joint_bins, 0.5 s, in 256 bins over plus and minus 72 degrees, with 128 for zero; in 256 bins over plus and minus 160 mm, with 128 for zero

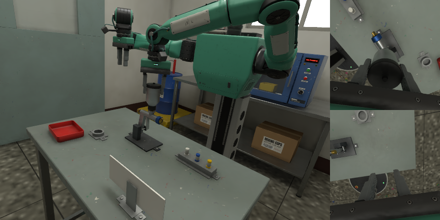R joints 96 65 -77 116 101 -105 52, 493 -340 312, 0 0 -100, 0 -100 0, 36. L joints 117 6 -114 92 118 -70 122, 544 -61 245, 0 0 -100, 74 -67 0, 58. Torso joints 634. Base. Camera 1076 466 436, -72 -61 -34, -67 73 10

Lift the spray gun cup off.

128 128 128 128 128 128 128 84 130 127 124 128 132 131 151 113 129 128 128 128
